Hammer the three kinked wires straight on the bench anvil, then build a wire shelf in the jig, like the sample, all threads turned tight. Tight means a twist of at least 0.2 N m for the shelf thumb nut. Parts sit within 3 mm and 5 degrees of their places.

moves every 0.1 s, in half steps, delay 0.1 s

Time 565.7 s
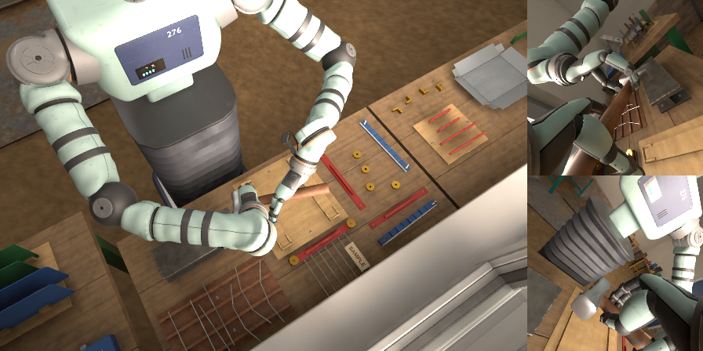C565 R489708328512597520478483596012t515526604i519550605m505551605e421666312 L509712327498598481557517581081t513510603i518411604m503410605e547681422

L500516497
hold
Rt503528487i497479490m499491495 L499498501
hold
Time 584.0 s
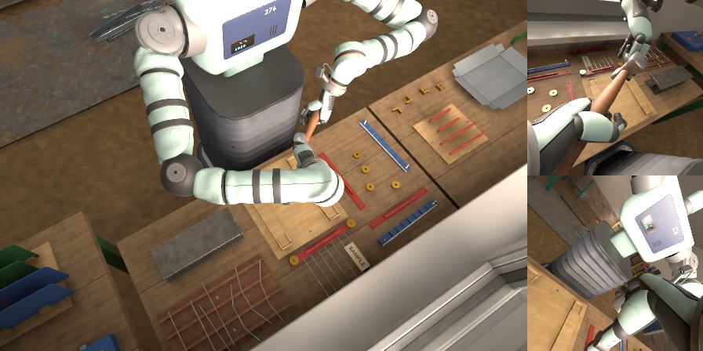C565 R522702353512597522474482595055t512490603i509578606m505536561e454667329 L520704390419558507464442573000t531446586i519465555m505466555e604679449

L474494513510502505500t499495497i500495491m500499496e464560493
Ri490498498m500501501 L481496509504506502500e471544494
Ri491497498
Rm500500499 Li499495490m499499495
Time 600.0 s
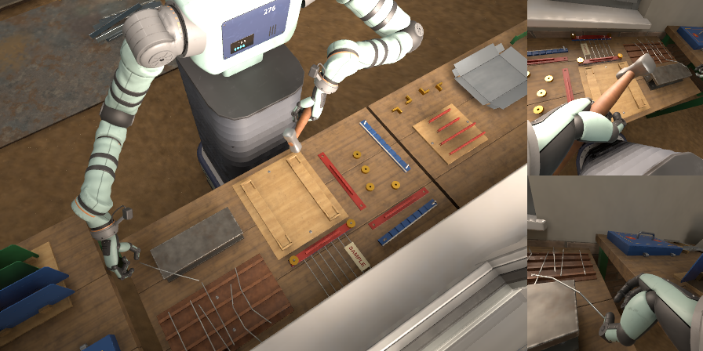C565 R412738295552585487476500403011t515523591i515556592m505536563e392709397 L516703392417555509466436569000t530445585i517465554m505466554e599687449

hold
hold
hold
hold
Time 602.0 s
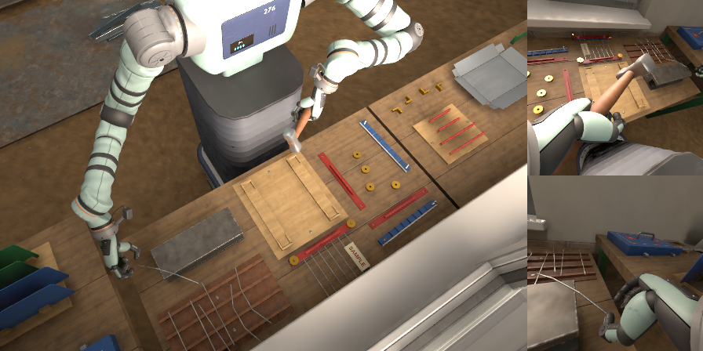C565 R412738295552585487476500403011t515523591i515556592m505536563e392709397 L516703392417555509466436569000t530445585i518465555m504466554e599687449

Lm501500498
hold
hold
hold
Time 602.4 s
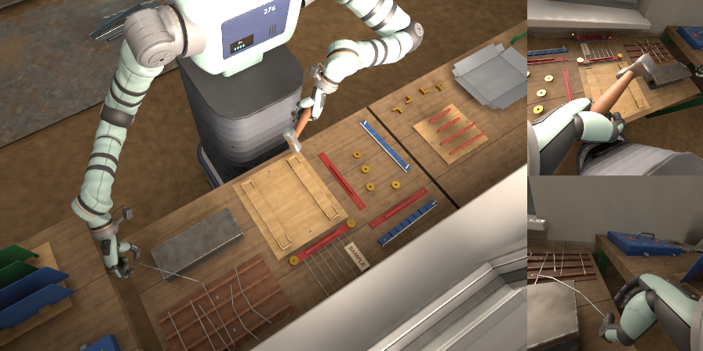C565 R412738295552585487476500403011t515523591i515556592m505536563e392709397 L516703392417555509466436569000t530445585i517465555m505466554e599687449

hold
hold
hold
Lm500500499
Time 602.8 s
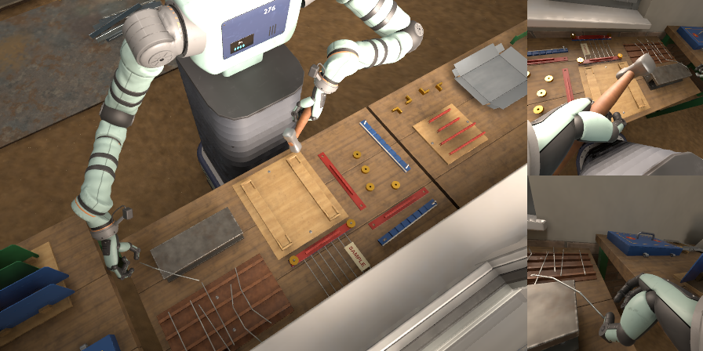C565 R412738295552585487476500403011t515523591i515556592m505536563e392709397 L516703392417555509466436569000t530445585i517465555m505466554e599687449

hold
hold
hold
Li501495491
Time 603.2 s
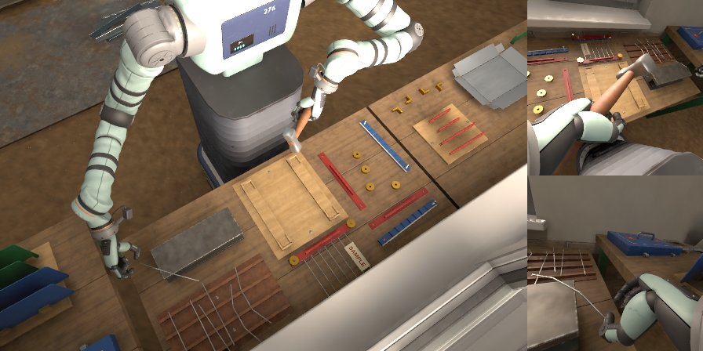C565 R412738295552585487476500403011t515523591i515556592m505536563e392709397 L516703392417555509466436569000t530445585i517465555m505466554e599687449

hold
Lm499500498
hold
hold
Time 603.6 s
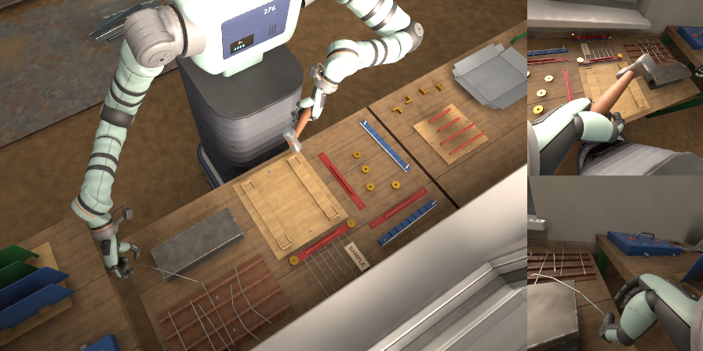C565 R412738295552585487476500403011t515523591i515556592m505536563e392709397 L516703392417555509466436569000t530445585i517465554m505466554e599687449

hold
R508504500500498500500i500499500
R517512498500496503500t500505498i500495498m500500499 Lm501500499
R517514498t500502500i500498500m500501500
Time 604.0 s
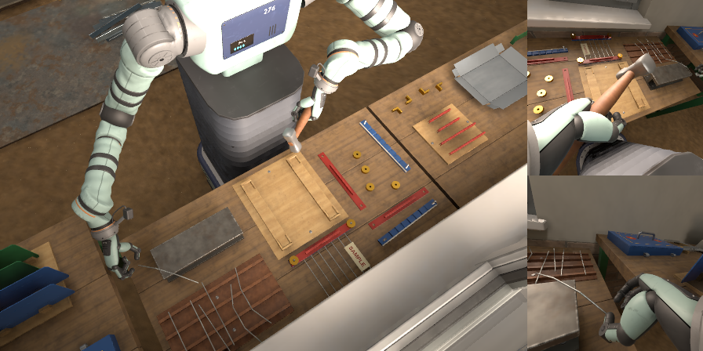C565 R413739295552585488477500403010t515523591i515555592m505536563e393710396 L516703392417555509466436569000t530445585i517465554m504466554e599687449

R511512501t500503499i500497499m500500499
R506506503t501508497i502492497m500500498
Rt500499500i500499500m499500500
Rt499498501i499503501m500500501
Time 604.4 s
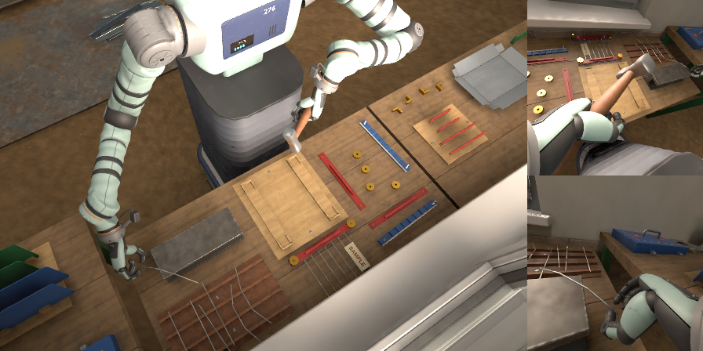C565 R415741294551585488478500402003t515528589i515551590m506536561e394711396 L516703392417555509466436569000t530445585i517465554m505466554e599687449

Ri499505502
Rt500498501m500500501
hold
hold
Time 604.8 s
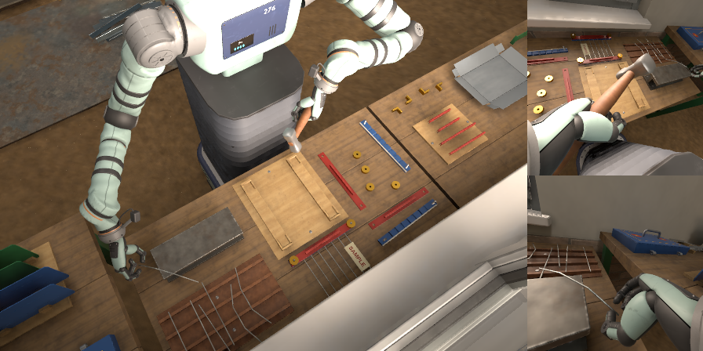C565 R415741294551585488478500402006t514526590i515553591m505536562e394711396 L516703392417555509466436569000t530445585i517465554m505466554e599687449

Li500494492
Rt500503500i500498500
Rt500505500i500495500
hold
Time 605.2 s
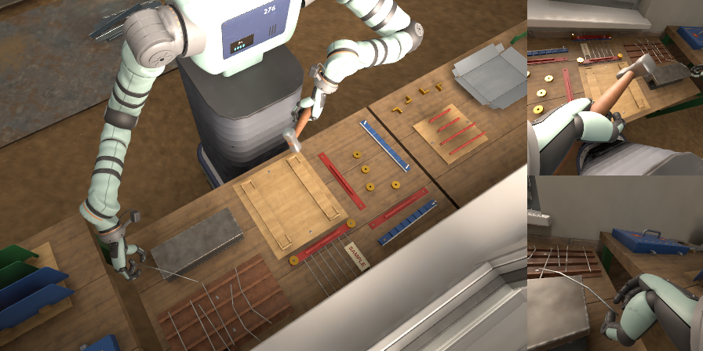C565 R415741294551585488478500402005t515527590i515552591m505536562e394711396 L516703392417555509466436569000t530445585i516465555m505466554e599687449

Rt500503500i501495500
Rt500502500i501495500
Rt500502500i501495500
Rt500503500i500495500 Li502495492
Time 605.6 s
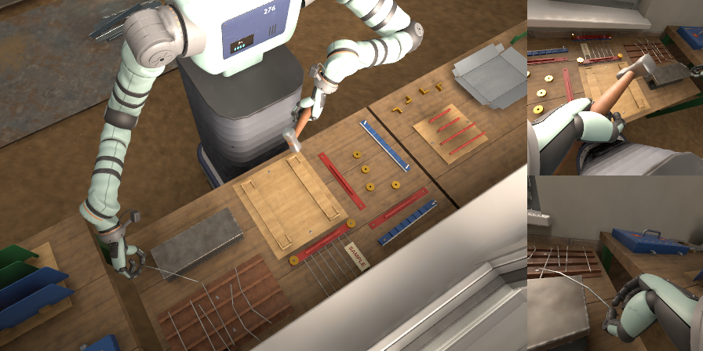C565 R415741294551585488478500402000t515530590i516547592m505536562e394711396 L516703392417555509466436569000t530445585i516465555m505466554e599687449

Rt500504500
Rt500504500 L497494500m500500499
Rt501502498i501496498 L481488491499500501500
Rt501509493i502489492m500500498 L463480477500500506500
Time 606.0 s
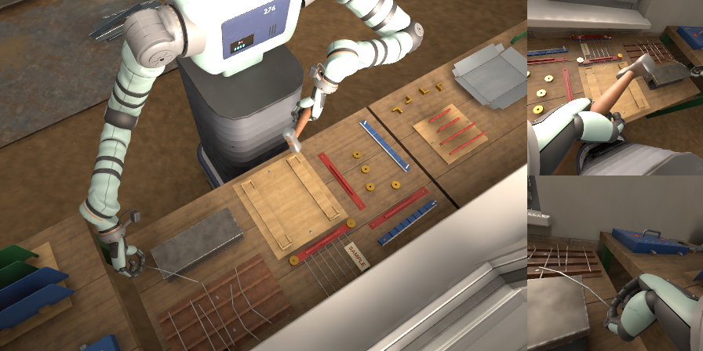C565 R415741294551585488478500402000t515533591i516544593m505536562e394711396 L515703391417555509466436569000t530445585i517465555m505466554e598687446

Rt503516488i504484487m500500497 L445470463502500509500
Rt503519487i504483486 L430462453504500510500
Ri504482485m500500497 L423460448504500513500e447500405
R499494501 L422460450504500513500e440500414
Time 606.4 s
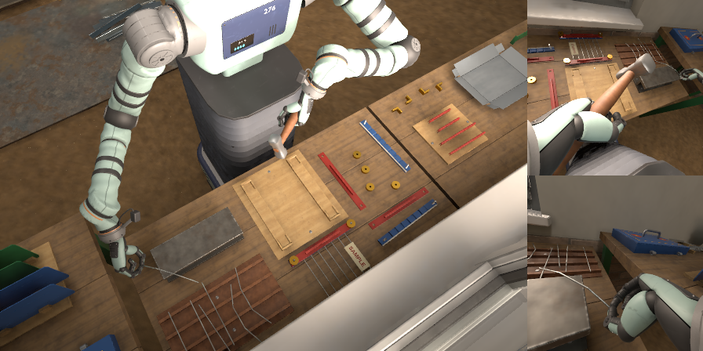C565 R415741294551585488478500402000t515533591i516543592m505536560e394711396 L504698384414549511470432567000t530445585i517465555m505466554e593687431

R500478503m500500497 L422458450504498513500e439494421
R500462503 L422458450504498513500e434490427
R500452503 L422458450502500511500e432488434
R503450503500498500500m500500497 L423458448501498513500t500499499
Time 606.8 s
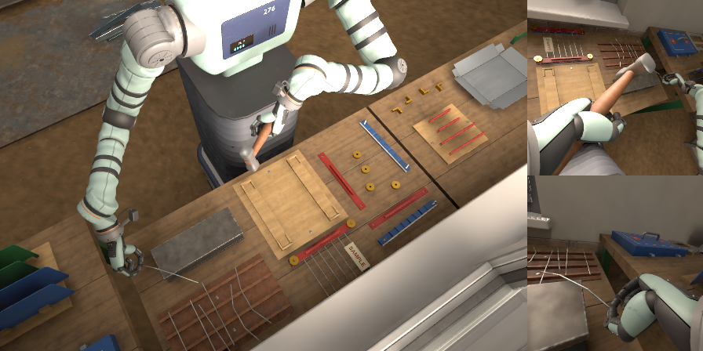C565 R415736294551585488478500402000t515533591i516543592m505537557e392709395 L483688370409539514477425562000t530445585i517465555m505466554e575684409

R512460511503486500500 L423458448502498514500e440472443
R520476517504476502500 L422460450504498513500e452446441
R526488520504470502500 L423460448504498513500t499498499e450442445
R527492521506468500500m500501499 L425458447502498514500
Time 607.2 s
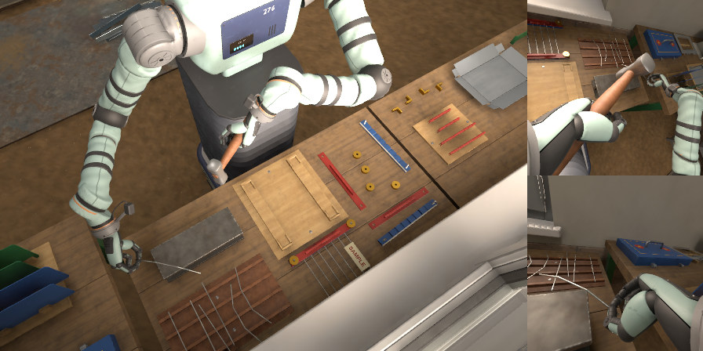C565 R417730296551586495487501401000t515533591i516543592m505537554e388706394 L468681360406531516484421559000t530445585i517465555m505466554e566677399

R526494522507466502500 L426458448502498514500m500500498
R527494524507466502500 L429462454502498511500e431468471
R529494523507466502500 L444468465501498510500e452460476
R530494521507466502500 L464476476500498508500e471462483
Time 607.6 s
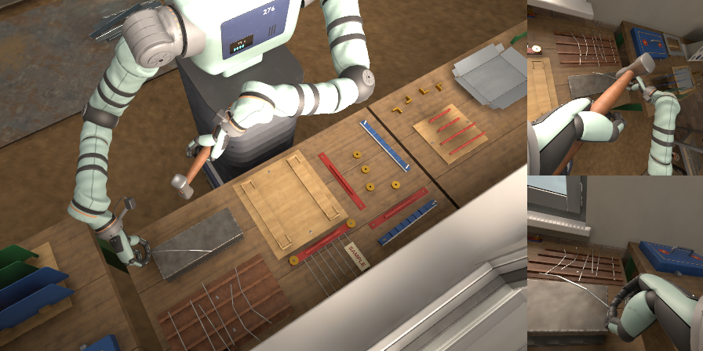C565 R423730301549587512512506401000t515533591i516543592m505537553e384702390 L451673348404522517491417556000t530445585i517465555m505466554e551669391

R530494521507468502500 L484486488e486480491
R529494523507468502500 Li502495491
R527498521507470502500e503494473
R523500517506474500500 L503494503497498500500
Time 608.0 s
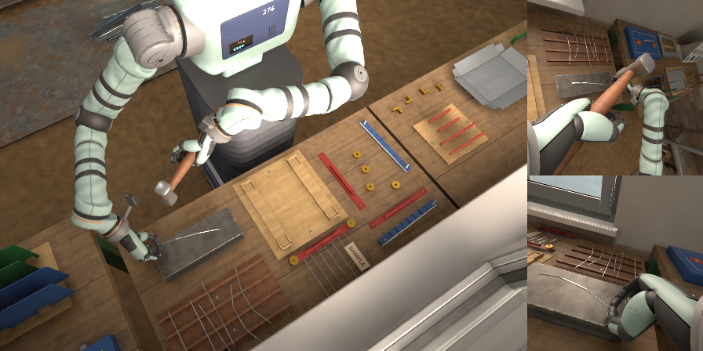C565 R430730307541586530539513409000t515533591i516543592m505538553e382698384 L445671344403518517494417555000t530445585i518465554m504466554e547664388

R514514512503484500500
R507524507501492499500
R501518504 Lt498498499
Li501494492
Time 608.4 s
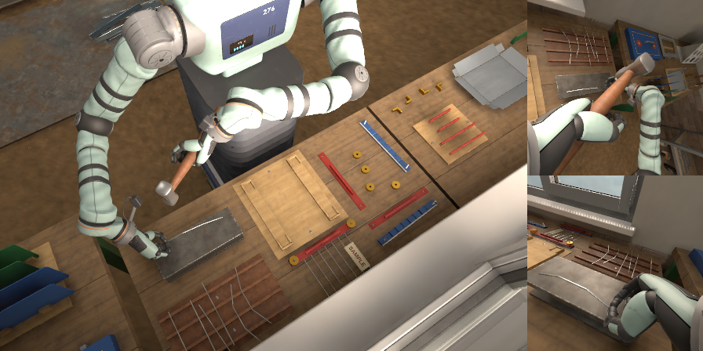C565 R433734309538585536549515414000t515533591i516543592m505538553e383699382 L445671344403518516493417555000t530445585i518465554m505466554e547664388

hold
hold
Li500494491m500499499
hold
hold
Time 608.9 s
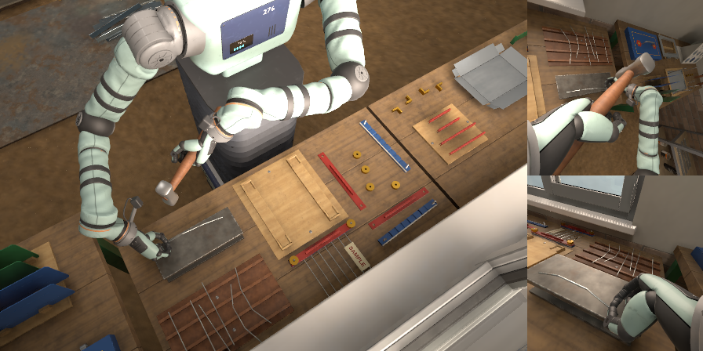C565 R432734309538585536549515414000t515533591i516543592m505538553e384699382 L445670344403518516493417555000t530445585i517465554m504466554e547664388

hold
R503496503
L504494504
Lm500500498
